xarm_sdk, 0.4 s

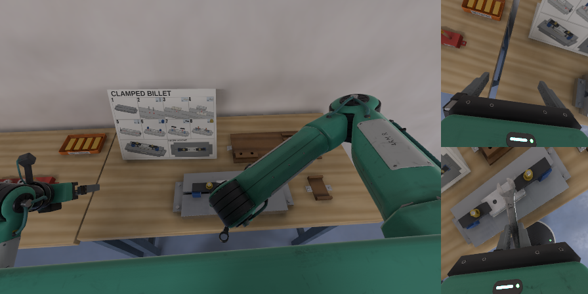R 333 -60 987, 32 -12 -94, -41 -91 -3, 17. L 410 430 1003, 51 3 -86, 6 -100 0, 110. Base. Head -4 52. Camera 129 -4 1544, 61 -4 -79, -7 -100 0
right.set_servo_cartesian([333.4, -60.1, 986.8, -178.4, -19.9, -24.6])
right.set_gripper_position(134)
left.set_servo_cartesian([409.9, 430.0, 1003.3, -180.0, -30.9, 3.4])
left.set_gripper_position(850)
base.move(0.0, 0.0, 0.0)
head.move(-3.9, 52.0)

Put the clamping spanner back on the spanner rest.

right.set_servo_cartesian([379.2, -172.1, 991.0, -178.3, -20.1, -18.0])
right.set_gripper_position(3)
left.set_servo_cartesian([409.6, 430.1, 1003.2, -180.0, -30.9, 3.4])
base.move(-0.1, 0.1, 0.0)
head.move(-3.8, 51.9)
